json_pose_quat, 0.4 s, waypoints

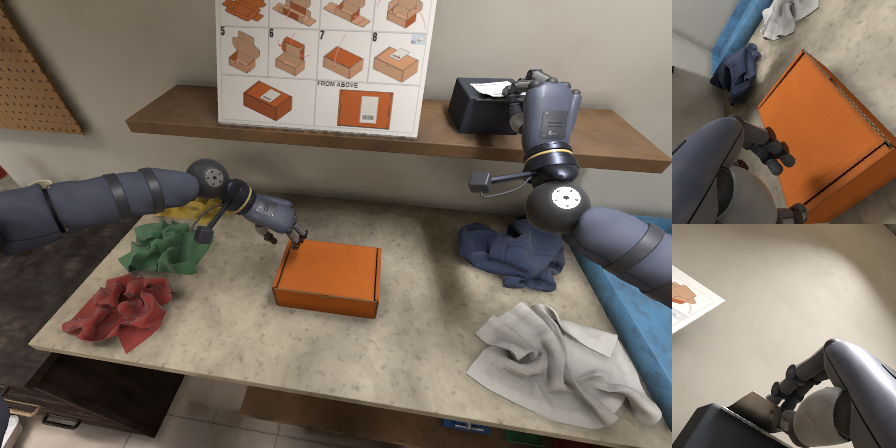R 682 -219 1264, 98 7 -17, 17 1 99, 0, tips 15 42 124, 25 51 125, 6 54 125, -10 40 61, -21 39 55. L 560 193 958, 25 -2 -97, 2 100 -2, 36, tips 15 -22 124, 23 -72 126, 6 -72 125, -10 -40 66, -21 -39 60. Base. Head 8 45. Camera 132 12 1464, 70 10 -71, 14 -99 0
{"right": {"position": [0.682, -0.219, 1.264], "rotation": [0.437, 0.523, 0.558, 0.473], "gripper": 0.000, "thumb": [0.015, 0.042, 0.124], "index": [0.025, 0.051, 0.125], "middle": [0.006, 0.054, 0.125], "ring": [-0.010, 0.040, 0.061], "little": [-0.021, 0.039, 0.055]}, "left": {"position": [0.560, 0.193, 0.958], "rotation": [0.127, 0.006, 0.992, -0.011], "gripper": 0.036, "thumb": [0.015, -0.022, 0.124], "index": [0.023, -0.072, 0.126], "middle": [0.006, -0.072, 0.125], "ring": [-0.010, -0.040, 0.066], "little": [-0.021, -0.039, 0.060]}, "base": [0.000, 0.000, 0.000], "head": [0.141, 0.784]}

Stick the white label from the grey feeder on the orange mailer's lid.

{"right": {"position": [0.600, -0.214, 1.304], "rotation": [0.435, 0.528, 0.562, 0.465], "gripper": 0.001, "thumb": [0.016, 0.056, 0.119], "index": [0.022, 0.044, 0.122], "middle": [0.006, 0.048, 0.122], "ring": [-0.010, 0.041, 0.058], "little": [-0.021, 0.040, 0.053]}, "left": {"position": [0.559, 0.193, 0.959], "rotation": [0.128, 0.007, 0.992, -0.011], "index": [0.023, -0.073, 0.125], "middle": [0.007, -0.072, 0.126]}}
